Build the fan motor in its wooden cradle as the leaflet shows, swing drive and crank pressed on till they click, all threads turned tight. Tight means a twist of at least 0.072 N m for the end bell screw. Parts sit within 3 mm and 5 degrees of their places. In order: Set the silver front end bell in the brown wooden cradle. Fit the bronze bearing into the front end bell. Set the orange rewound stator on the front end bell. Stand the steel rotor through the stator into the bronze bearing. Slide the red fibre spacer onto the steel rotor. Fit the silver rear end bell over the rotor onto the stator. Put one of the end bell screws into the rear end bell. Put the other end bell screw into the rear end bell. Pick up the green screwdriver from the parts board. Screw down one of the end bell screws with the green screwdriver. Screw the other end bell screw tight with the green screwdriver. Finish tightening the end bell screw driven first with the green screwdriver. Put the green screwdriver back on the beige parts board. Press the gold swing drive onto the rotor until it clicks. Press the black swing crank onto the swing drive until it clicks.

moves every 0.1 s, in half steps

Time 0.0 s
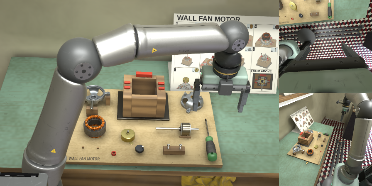C541 R560711478500600500600500500110e473655454

hold
B500495500
B500483500
B500472500
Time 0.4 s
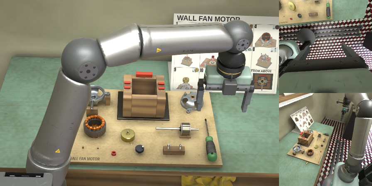C541 R565711478500600500600500500110e476655454

B500471500
B500481500
hold
hold
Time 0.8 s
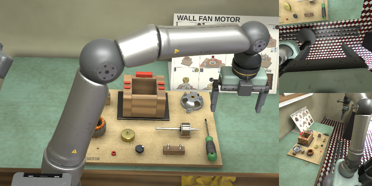C541 R572711478500600500600500500110e485655454

hold
hold
hold
R497502503500500500494
R484510516500504500500
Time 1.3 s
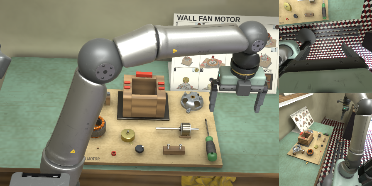C541 R571711478500600500600500500104e484655454

R466520531500508500500
R446530548500512500500
R435538560500514500500
R430540566500514500500
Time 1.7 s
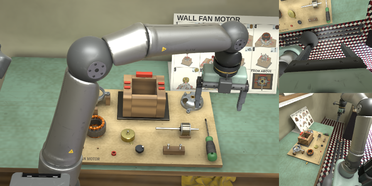C541 R561718488500600500600500492104e478653452

R430540566500516500500
R429540565500516500500
R429542565500516500500
R430542566501516502500
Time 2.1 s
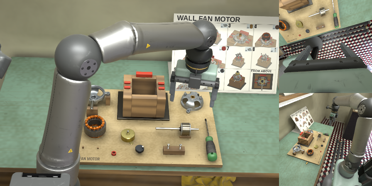C541 R545727503501600500598499479104e472651452

R430542566501514502500
R430542566500514500500
R429540565500516500500
R429542565501516502500
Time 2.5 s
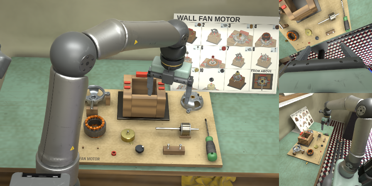C541 R529736517500600500595500468104e469652455

R432542565501516502500
R432542565500516500500
R429542565500514500500
R429540565500514500500
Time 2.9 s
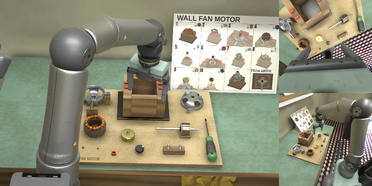C541 R514746532500600500590500457104e468653462

R430540566500516500500
R430542566501516502500
R430542566501516502500
R429540565500516500500
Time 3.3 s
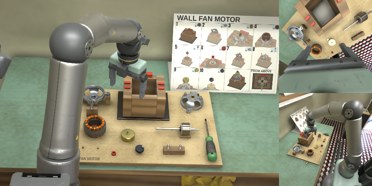C541 R498755547500600500584500446104e466657472

R429542565502514499500
R432542565503514500500
R432544565501516502500
R432544565500516500500
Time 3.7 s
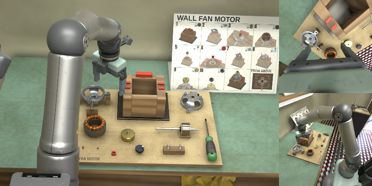C541 R483765561500600500577500436104e462663485

R434546561500514500500
R445544549500510500500
R458538538500508500500
R477528522503506500500
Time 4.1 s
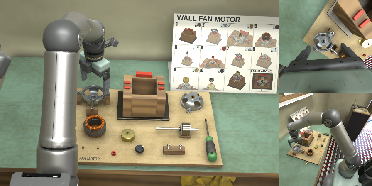C541 R470774573500600499571499430104e458670496

R492518509
R498508501
hold
hold
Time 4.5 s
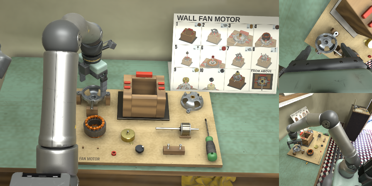C541 R469777574500600500570500429104e457671497

hold
R503516497
R502530496498498501500
R500530497
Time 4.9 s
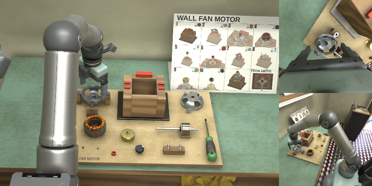C541 R469781573499600500571500429104e458672498

R500522497
R499512498
R500506500
hold
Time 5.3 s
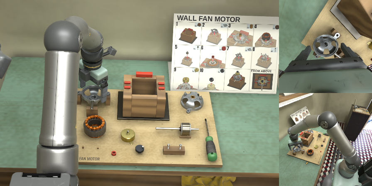C541 R469783573499600500571500429104e458673500

hold
R500498500500500500460
R500500500500500500460
R500500500500500500460
R500500500500500500490
R500500500500500500490
R500500500500500500490
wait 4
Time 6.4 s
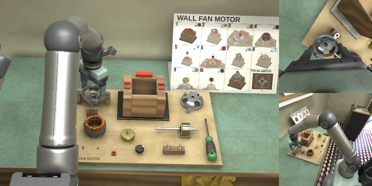C541 R469783573499600500571500429086e458673500

R503474500
R510448499
R531430497
R554424496
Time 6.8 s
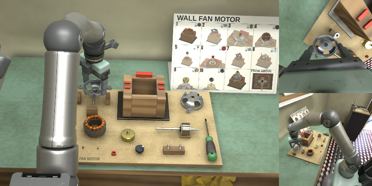C541 R473774573500600500571500430086e459670496

R570422496
R577426495
R583436493
R589446493
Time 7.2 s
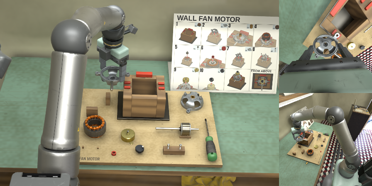C541 R489757572499600500571500429086e465667491

R595464495
R600480494
R589490493
R569498495
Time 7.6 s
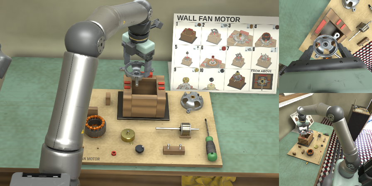C541 R510752570499600500571500429086e473669492

R540510498
R520518499
R506518500
R503514500
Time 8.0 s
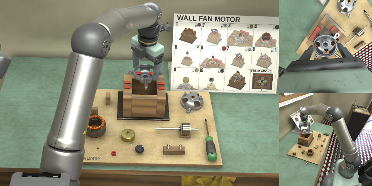C541 R516755570499600500571500429086e476671493

R500506500
hold
hold
R497504497
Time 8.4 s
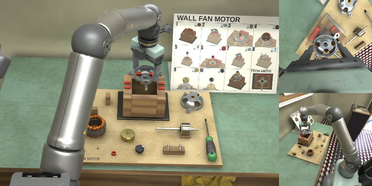C541 R516756570499600500571500429086e476671493

R498510494
R497522497
R499532498
R500536500
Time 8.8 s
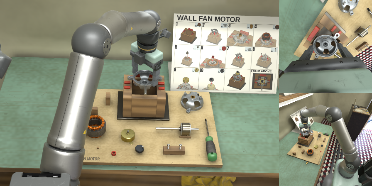C541 R516761569499600500571500429086e476671494

R500534500
R500530500
R500526500
R500518500
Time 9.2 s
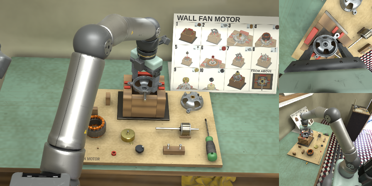C541 R516768569499600500571500429086e477673496

R500512500
hold
hold
R500502500500500500510
R500502500500500500507
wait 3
